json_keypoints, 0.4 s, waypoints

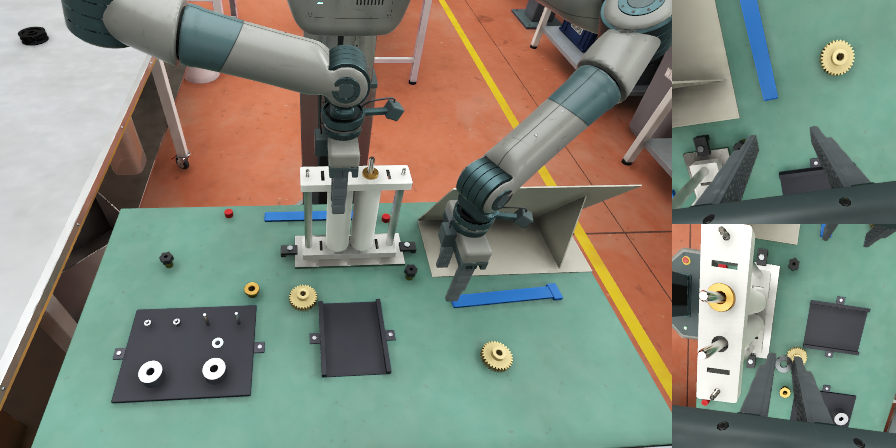R 533 -47 1025, 0 0 -100, 100 0 0, 22. L 625 177 888, 0 0 -100, 100 0 0, 72. Base. Camera 1111 -111 1602, -67 7 -74, 7 100 4
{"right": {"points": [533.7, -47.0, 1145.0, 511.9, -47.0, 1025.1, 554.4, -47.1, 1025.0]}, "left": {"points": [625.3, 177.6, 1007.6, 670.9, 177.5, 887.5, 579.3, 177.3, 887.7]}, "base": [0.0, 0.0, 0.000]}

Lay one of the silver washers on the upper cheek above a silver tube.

{"right": {"points": [472.7, 63.2, 1174.0, 461.6, 63.7, 1054.1, 482.5, 63.7, 1053.9]}, "left": {"points": [625.3, 178.0, 1007.5, 670.9, 178.0, 887.4, 579.3, 177.8, 887.5]}}
